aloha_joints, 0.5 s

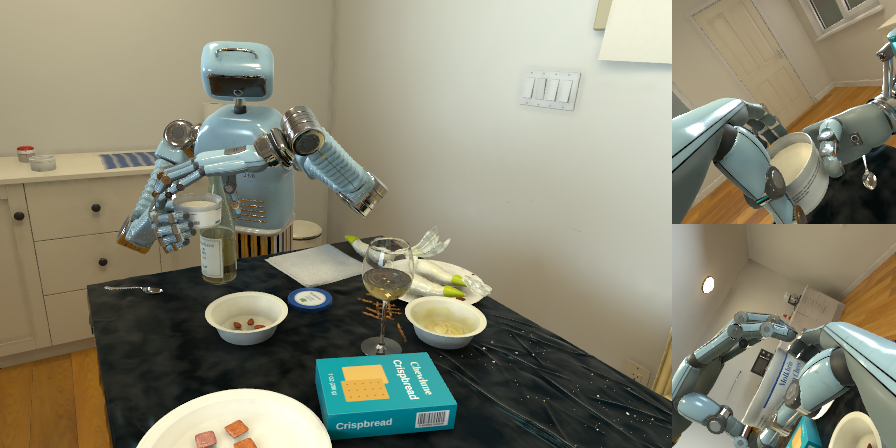R joints 48 17 -31 111 3 -28 130, 610 148 216, -2 97 26, 100 2 0, 83, tips 16 40 128, 25 140 127, 6 138 127, -11 129 123, -27 132 106. L joints 69 63 -13 85 109 -80 -28, 612 157 231, -2 -21 -98, -43 88 -18, 108, tips 16 -19 126, 25 -159 125, 6 -159 126, -11 -159 121, -28 -159 100. Torso joints 215. Camera 1392 629 513, -91 -24 -33, -27 96 4
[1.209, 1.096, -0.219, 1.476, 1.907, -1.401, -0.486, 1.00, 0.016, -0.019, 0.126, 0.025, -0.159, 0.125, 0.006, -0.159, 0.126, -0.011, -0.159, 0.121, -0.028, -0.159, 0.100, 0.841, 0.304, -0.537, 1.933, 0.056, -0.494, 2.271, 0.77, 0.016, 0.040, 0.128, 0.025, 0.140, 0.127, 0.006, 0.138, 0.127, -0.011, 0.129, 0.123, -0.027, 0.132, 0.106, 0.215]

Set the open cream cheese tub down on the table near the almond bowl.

[1.209, 1.098, -0.218, 1.477, 1.908, -1.402, -0.484, 0.80, 0.016, -0.037, 0.129, 0.025, -0.140, 0.127, 0.006, -0.137, 0.127, -0.011, -0.135, 0.123, -0.028, -0.138, 0.106, 0.841, 0.304, -0.537, 1.933, 0.056, -0.494, 2.271, 0.63, 0.017, 0.058, 0.130, 0.023, 0.118, 0.128, 0.006, 0.123, 0.127, -0.011, 0.129, 0.123, -0.027, 0.132, 0.106, 0.215]
